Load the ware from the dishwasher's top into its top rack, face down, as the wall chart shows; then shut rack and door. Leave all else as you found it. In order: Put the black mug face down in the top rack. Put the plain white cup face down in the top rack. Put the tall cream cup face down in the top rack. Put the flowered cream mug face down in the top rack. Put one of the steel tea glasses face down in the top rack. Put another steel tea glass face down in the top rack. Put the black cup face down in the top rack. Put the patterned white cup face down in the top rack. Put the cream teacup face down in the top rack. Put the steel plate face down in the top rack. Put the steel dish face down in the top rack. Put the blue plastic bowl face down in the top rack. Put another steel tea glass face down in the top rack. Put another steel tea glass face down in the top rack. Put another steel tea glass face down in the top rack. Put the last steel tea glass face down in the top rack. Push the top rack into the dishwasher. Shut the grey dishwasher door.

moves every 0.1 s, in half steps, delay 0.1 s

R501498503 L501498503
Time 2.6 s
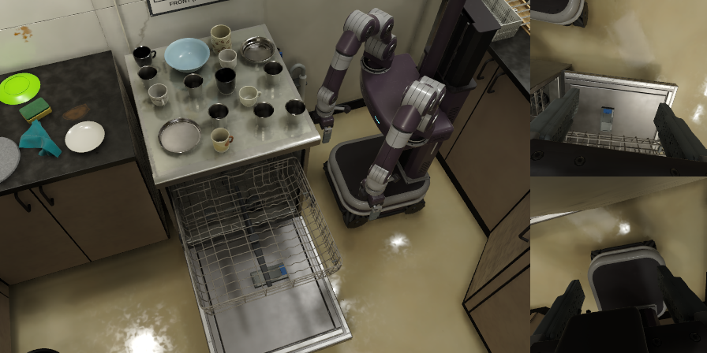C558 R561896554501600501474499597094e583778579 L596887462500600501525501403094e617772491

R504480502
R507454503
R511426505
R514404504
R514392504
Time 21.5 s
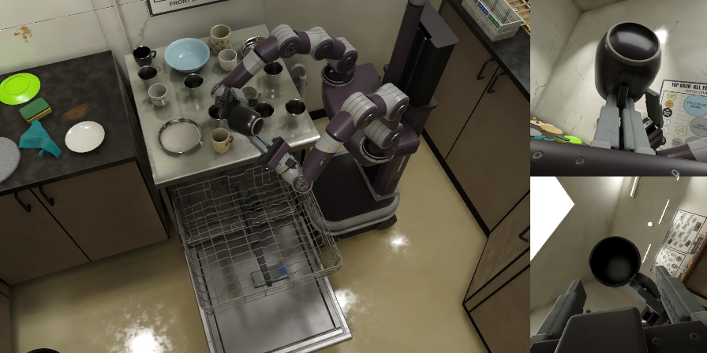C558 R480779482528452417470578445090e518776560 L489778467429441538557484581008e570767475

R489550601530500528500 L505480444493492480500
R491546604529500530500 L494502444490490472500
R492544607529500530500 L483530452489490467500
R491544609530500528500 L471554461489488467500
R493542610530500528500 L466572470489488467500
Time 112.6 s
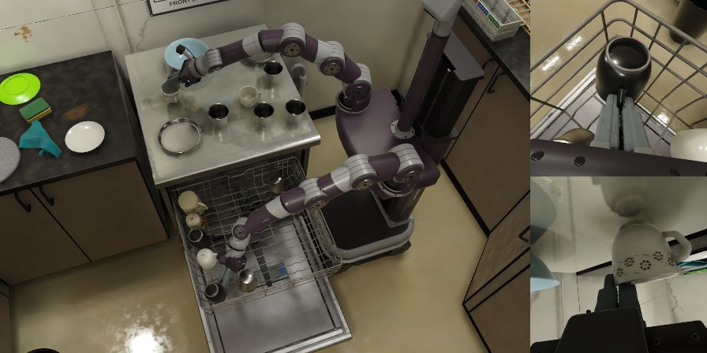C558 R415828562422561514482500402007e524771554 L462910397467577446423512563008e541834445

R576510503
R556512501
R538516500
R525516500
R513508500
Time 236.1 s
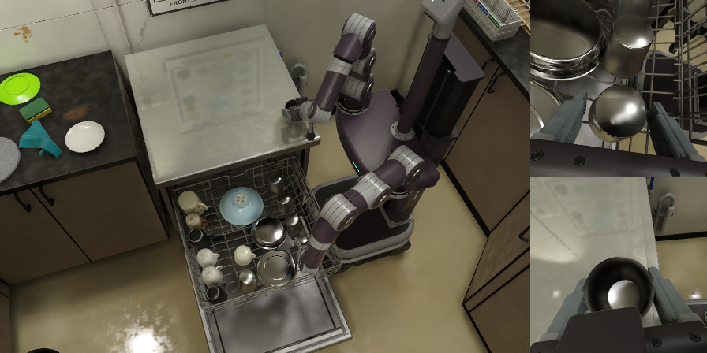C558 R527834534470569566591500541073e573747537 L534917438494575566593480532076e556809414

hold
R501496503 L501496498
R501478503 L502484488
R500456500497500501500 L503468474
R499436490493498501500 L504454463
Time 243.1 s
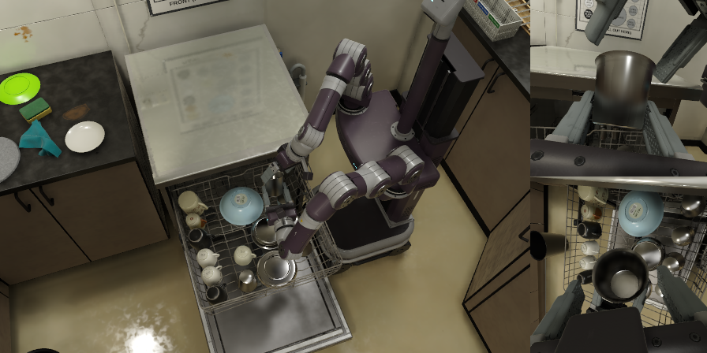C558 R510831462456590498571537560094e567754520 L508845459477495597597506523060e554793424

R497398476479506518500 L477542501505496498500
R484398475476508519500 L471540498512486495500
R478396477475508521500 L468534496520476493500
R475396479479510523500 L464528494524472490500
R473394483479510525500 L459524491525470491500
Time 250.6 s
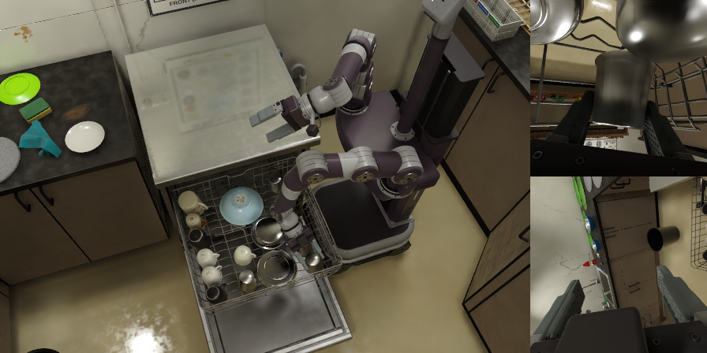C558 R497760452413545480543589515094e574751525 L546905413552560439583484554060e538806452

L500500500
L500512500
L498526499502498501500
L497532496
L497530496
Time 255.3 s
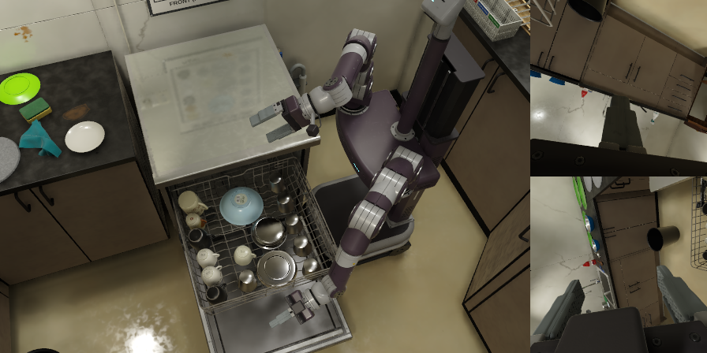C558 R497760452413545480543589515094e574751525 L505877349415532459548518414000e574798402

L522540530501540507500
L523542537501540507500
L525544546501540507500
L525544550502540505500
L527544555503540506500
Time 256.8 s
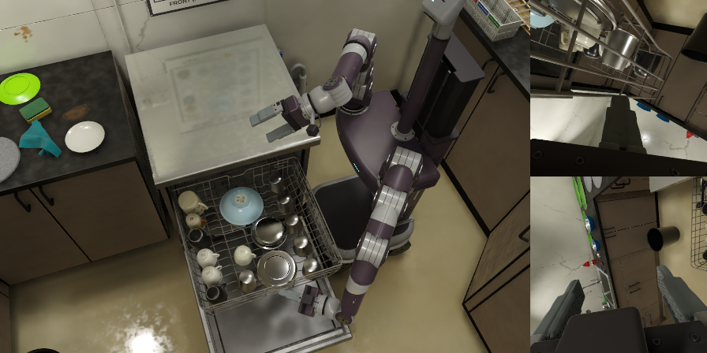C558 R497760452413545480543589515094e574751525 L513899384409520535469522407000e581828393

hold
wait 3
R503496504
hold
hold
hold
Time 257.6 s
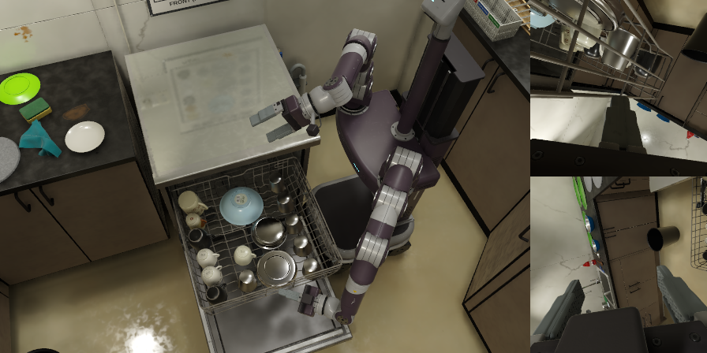C558 R497760452413545480543589515094e574751525 L513899384409519536469522408000e581828393

L497496514501502503500
L495496527501504503500
L492496532499506502500
L491496538497508501500
L487498554497512501500
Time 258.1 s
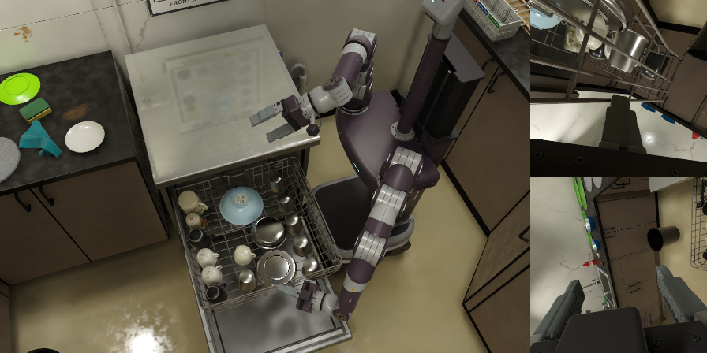C558 R498760451413545480543589515094e574751525 L511899388409518538466521408000e580828394

L482498572496518500500
L477498588496522500500
L473498599496526500500
L470498609493528501500
L471496612493530501500
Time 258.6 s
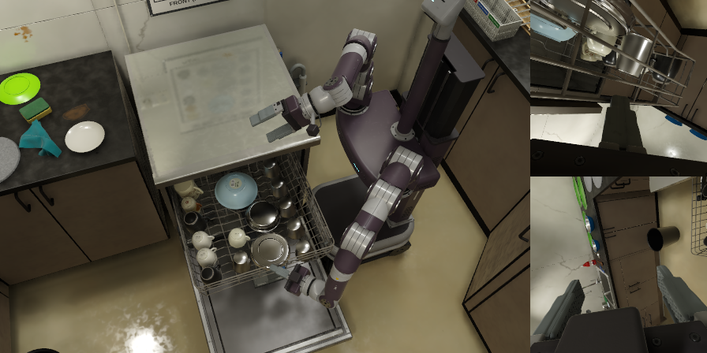C558 R497760452413545481543589515094e574750525 L505899409417520553450517415000e571825399

L472496610495530502500
L470498609495530502500
L471498607495528502500
L471498607494528503500
L471498607494528503500
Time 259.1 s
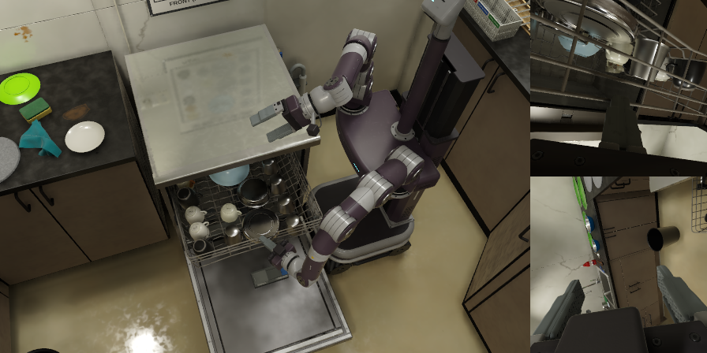C558 R498760452413545481543589515094e574750525 L496899437433523571430512430000e557822411

L470498606494528503500
L471498605495526502500
L471498605494526503500
L472498603495528504500
L472498601495528504500
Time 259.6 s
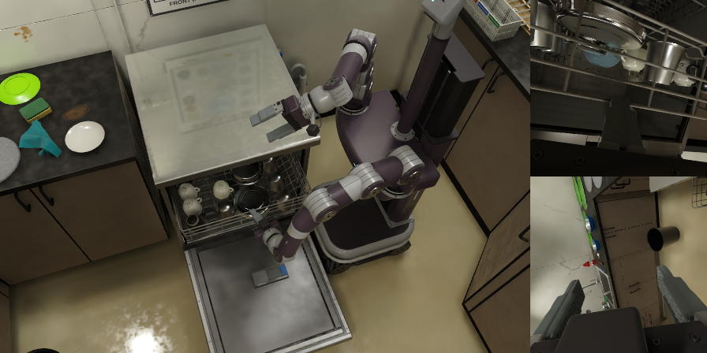C558 R498760452413545481543589515094e574751525 L487899465452526584414506449000e545823428

L472498603495526504500
L470498602495526504500
L472498598495524504500
L473498592495524504500
L479498577495520504500
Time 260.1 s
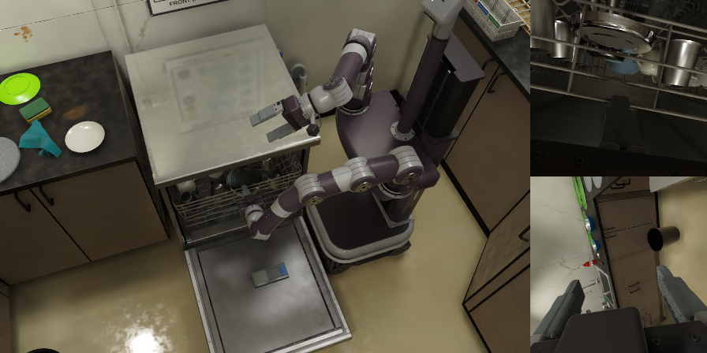C558 R498760452413545481543589515094e574751525 L479898491473528592404501472000e538828445

L483498561498516504500
L486498547498510504500
L490498535499508502500
L492498527499504502500
L495498518499504502500
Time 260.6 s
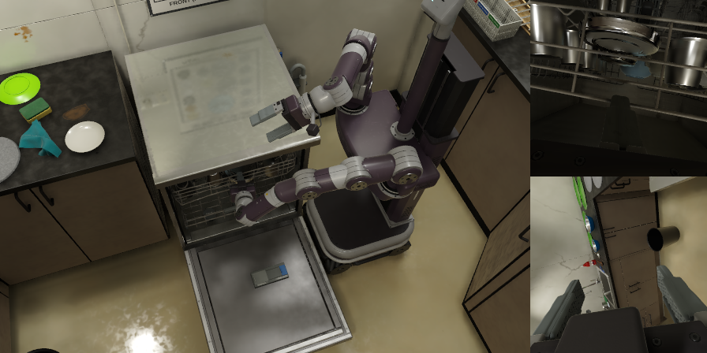C558 R497760452413545480543589515094e574751525 L475898505485530594401499485000e537837455

L503498490
L515500456
L527506428501496498500
L538514414501494498500
L548526415502492496500
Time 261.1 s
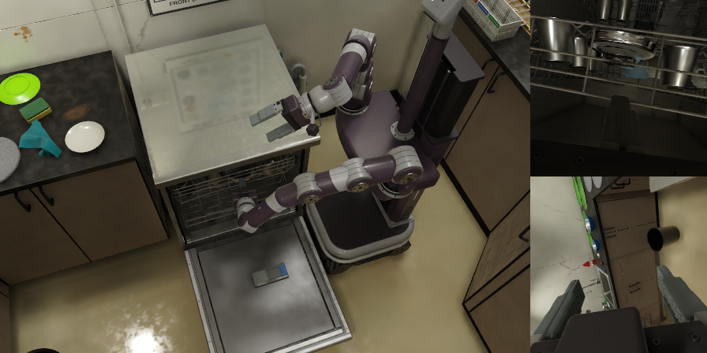C558 R497760452413545480543589515094e574751525 L478899496484530594401499484000e537837451

L555534419501490494500
L560536423502486492500
L567536423502482492500
L570532426502480492500
L570530429502480492500
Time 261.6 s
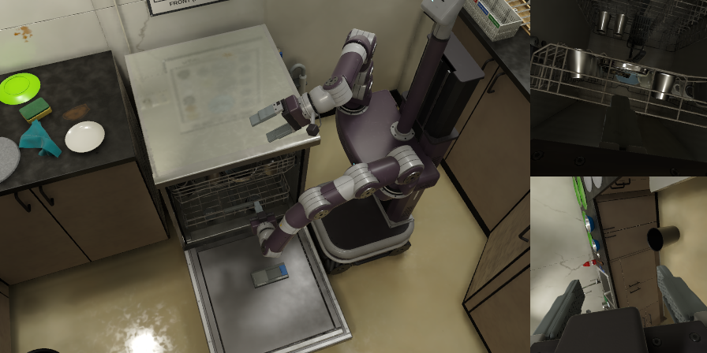C558 R497760452413545480543589515094e574751525 L494909474473529592404505471000e542834435

L575528429503478490500
L577524433503476490500
L581524435500474491500
Re496500498 L583524436500474491500e551500427
L581524439502474492500
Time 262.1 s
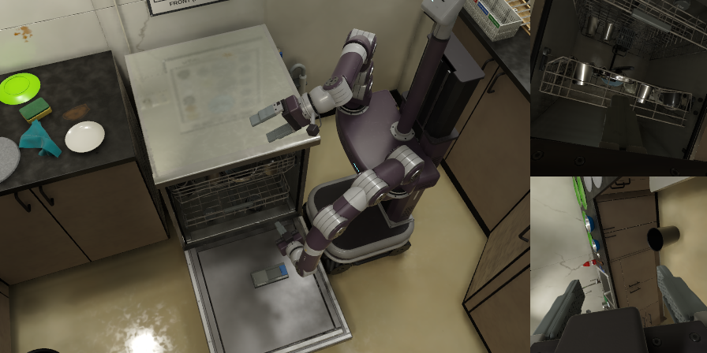C558 R497760452413545480543589515094e574751525 L514916455455530584414513450000e553833418

L583526440503472490500
L585526444500470491500
L587528445500468491500
L584528445500468491500
L586530446499468493500
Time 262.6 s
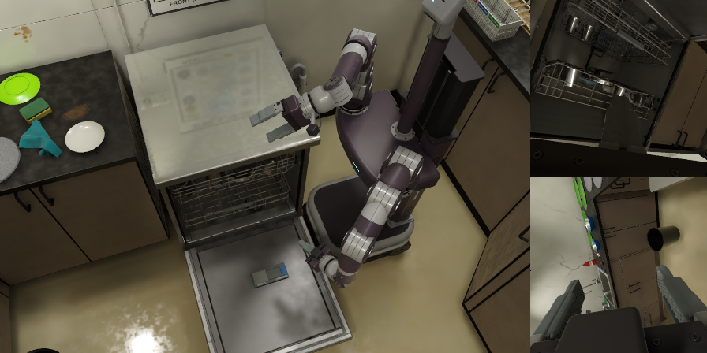C558 R498760452413545480543589515094e574750525 L537924439436533570432520429000e573836400

L588534447499466493500
L585538448499466493500
L585540448497466494500
L584542450497466494500
L582546449497464494500
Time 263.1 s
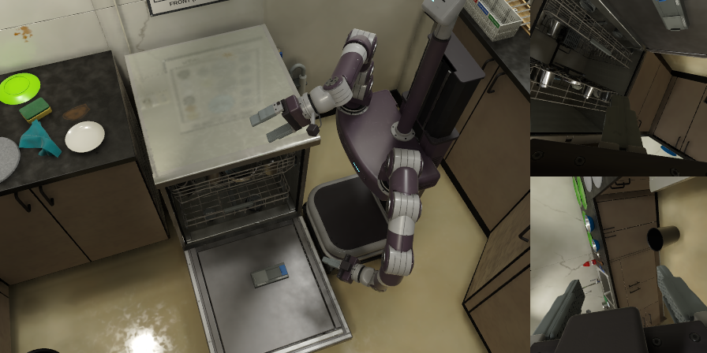C558 R498760452413545480543589515094e574750525 L560934424420537546459522411000e603843391

L582548449497462494500
L580548450496462495500
L577548451496462495500
L570548454494462494500
L564548457493462496500
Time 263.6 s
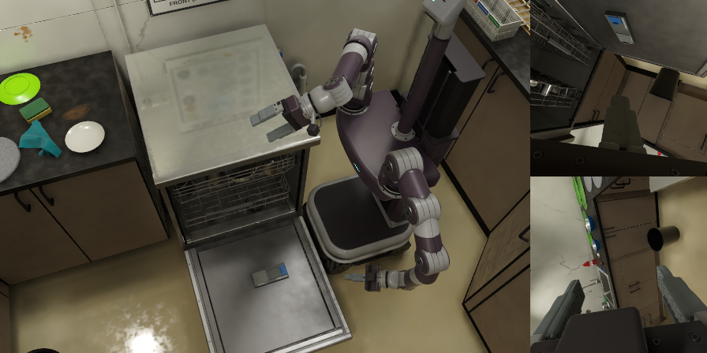C558 R498760452413545480543589515094e574750525 L581946411410541516492521402000e634854396

L555542462493462496500
L544534469495464497500
L528522479495472497500
L514512487495480497500
L506504494497488496500
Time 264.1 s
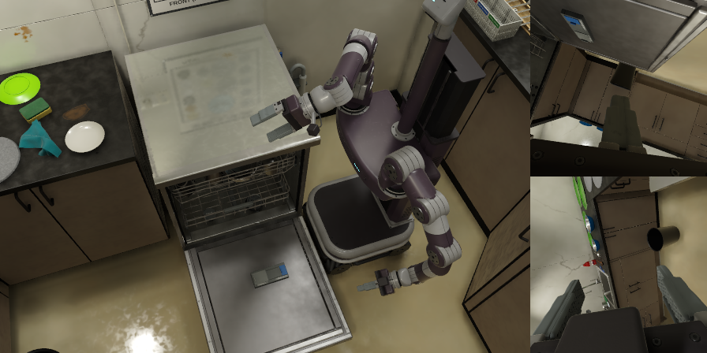C558 R498760452413545480543589515094e574750525 L593955403410542487521515403000e648862406

hold
hold
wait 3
R499500502 L498498499
hold
hold
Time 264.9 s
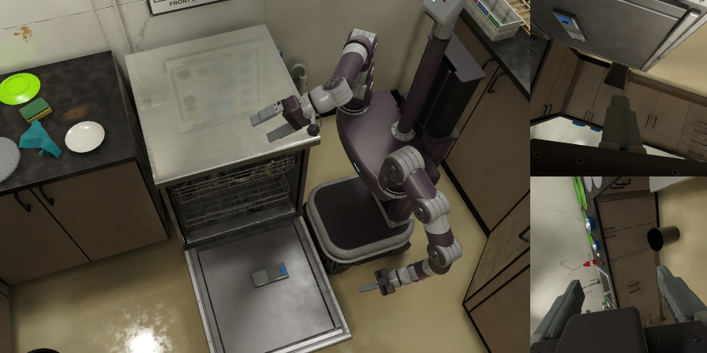C558 R498760452413545480543589515094e574751525 L593956402411543484525515404000e649862407

hold
R498500504
R498504504 L500502500
R499512502e499516497 L500512500e503516499
R501522503e500528496 L499522502e504526497
R501532503e500538496 L499530502e504534497
R499536502e499540497 L500536500e502540501
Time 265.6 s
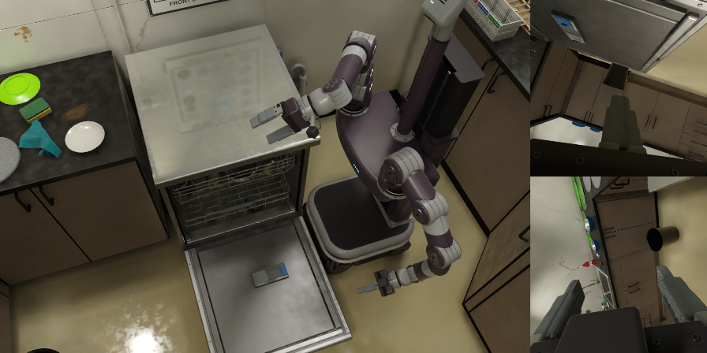C558 R498763452413545481543589515094e574753525 L593959402411543484525515404000e649865406

R499544502e501542498 L500544500e501548503
R499552502e502542501 L500552500e499556506
R501552503e502542501 L500550500e499554506
R501546503e501544498 L501544503500500500500e501546503
R501544503e499544497 L502542501e502546501
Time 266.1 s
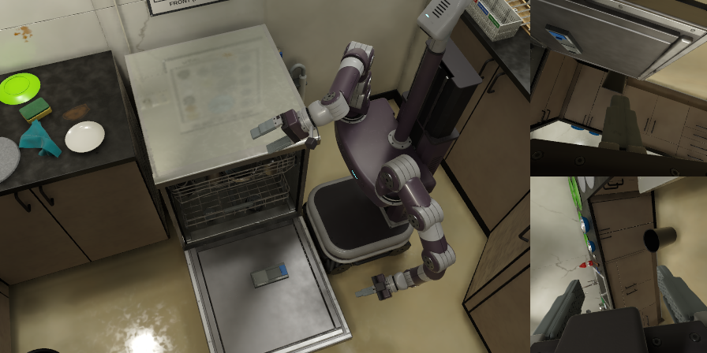C558 R498775452413545480543589515094e574764525 L593971402411543484525515404000e648878407

R499544502e499544497 L500544500e500546500
R499540502e499544497 L500540500e500542500
R498540504e499544497 L499538502e500542500
R500542504e501544498 L499542502e500544500
R501540503e499544497 L500540500e501544498
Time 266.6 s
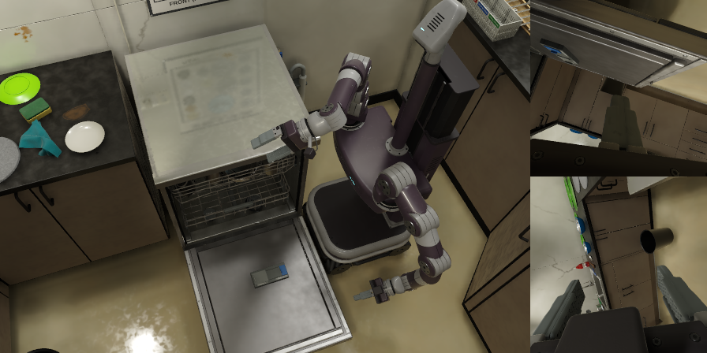C558 R497787452413545480543589515094e574776525 L593983402411543484525515404000e648890407

R499542502e499544497 L500540500e500544500
R499540502e499544497 L500538500e500542500
R499542502e499544497 L499540502e500544500
R501542503e501544498 L500542500e500546500
R501544503e501544498 L500544500e500546500
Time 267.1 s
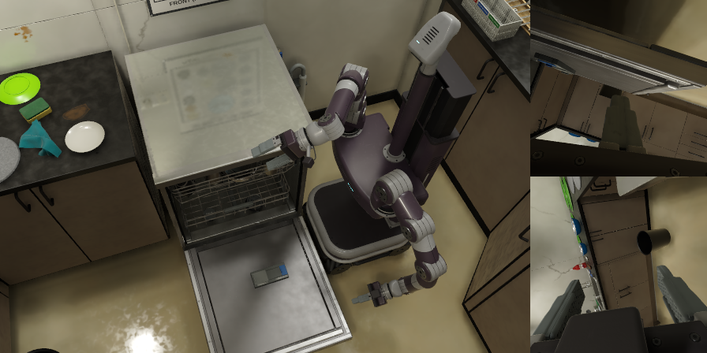C558 R497799452413545480543589515094e574788525 L593994402411543484525515404000e648901407

R501542503e499544497 L500540500e500544500
R499544502e499544497 L499542502e500546500
R499540502e499544497 L500540500e500544500
R499542502e499544497 L500542500e500546500
R499542502e499544497 L500540500e500544500
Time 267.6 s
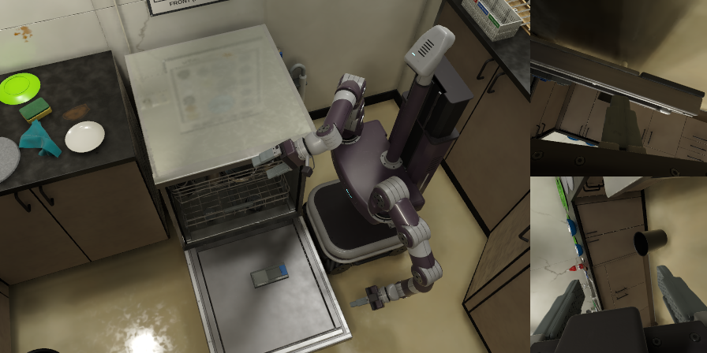C558 R497810452413545480543589515094e574799525 L593999402411543484525515404000e648913407

R499542502e501544498 L500542500e500546500
R501542503e501544498 L499542502e502544501
R501538503e499544497 L499536502e503540499
R501530503e498546495 L500530500e505534496
R499520502e498534495 L500520500e504524497
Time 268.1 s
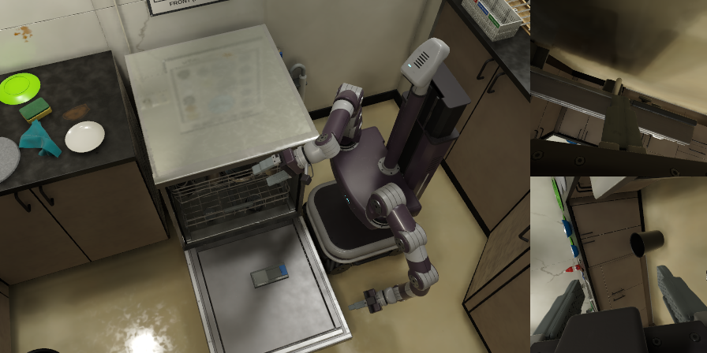C558 R498822452413545480543589515094e574811525 L593999402411543484525515404000e649924407

R499512502e499518497 L500510500e503514499
Re501504498
hold
L500500500
hold
hold
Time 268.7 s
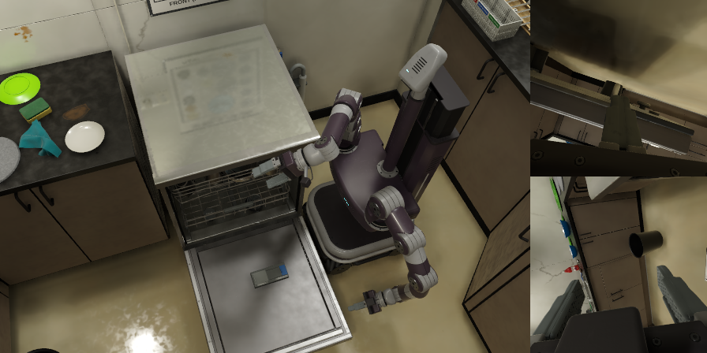C558 R497825452413545480543589515094e573816525 L593999402411543484525515404000e649927406

L477512497
L451524494
L439530492
L436530493500498500500
L447526492
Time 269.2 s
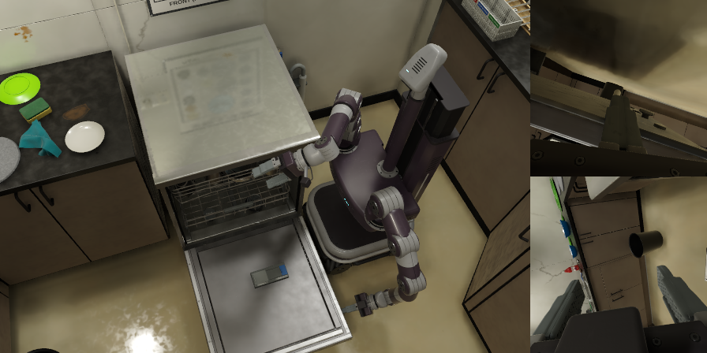C558 R497825452413545480543589515094e573816525 L583999400411543484524515404000e639932404

L462516495
L479496498
L494478499
L501466498500502504500
L500458496500504509500
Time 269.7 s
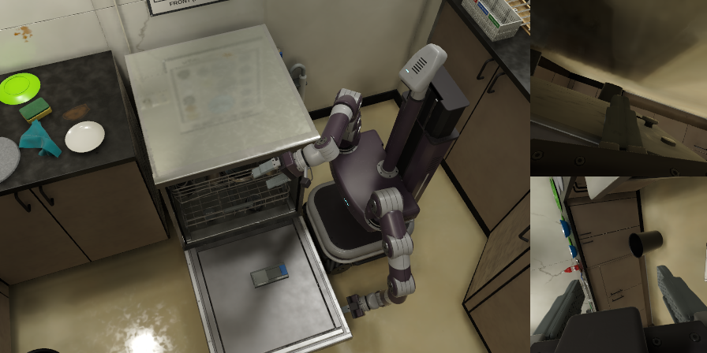C558 R497825452413545480543589515094e573816525 L576999399411543484525515404000e630934403

L500448496502506513500
R501498503 L503436495503510515500
L502418496506514519500
L500402500505516523500
L498388504505518523500
